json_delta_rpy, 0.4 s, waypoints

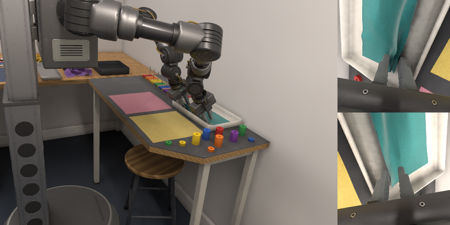R 637 -175 28, 52 6 -85, 84 10 53, 18. L 617 8 28, 53 5 -85, -84 -9 -53, 18. Base. Camera -95 -1162 563, 43 81 -40, 90 -43 10

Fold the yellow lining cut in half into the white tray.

{"right": {"position": {"x": -39.0, "y": -4.5, "z": 59.3}, "rotation": {"roll": -0.2, "pitch": 0.7, "yaw": 0.0}}, "left": {"position": {"x": -38.7, "y": -4.1, "z": 59.8}, "rotation": {"roll": 0.1, "pitch": 0.5, "yaw": 0.0}}}
